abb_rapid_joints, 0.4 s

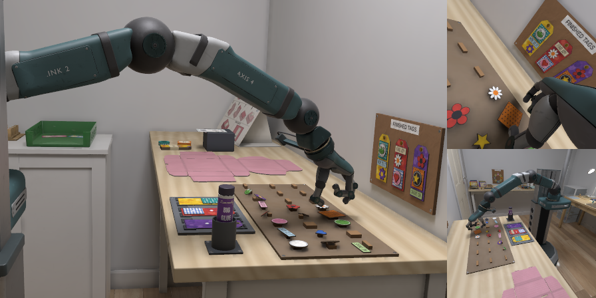R joints 76 64 53 26 0, 263 -742 32, 0 0 -100, 25 -97 0, 35, tips 15 12 111, 15 81 112, 6 44 74. Torso joints 595. Base. Camera -777 -280 343, 97 -19 -17, -18 -98 4
MoveAbsJ [75.8,64.2,52.8,26.0,-0.4], vmax, fine, tool0;
g_MoveTo 35.0;
Set_thumb [15.4,12.4,110.8];
Set_index [15.3,81.2,111.6];
Set_middle [6.4,43.6,74.1];
Set_torso [595.1];
Set_base [0.0,0.0,0.0];

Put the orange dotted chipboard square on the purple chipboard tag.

MoveAbsJ [75.7,66.2,52.0,24.6,-0.4], vmax, fine, tool0;
Set_index [15.6,81.1,111.5];
Set_middle [6.4,43.4,73.3];
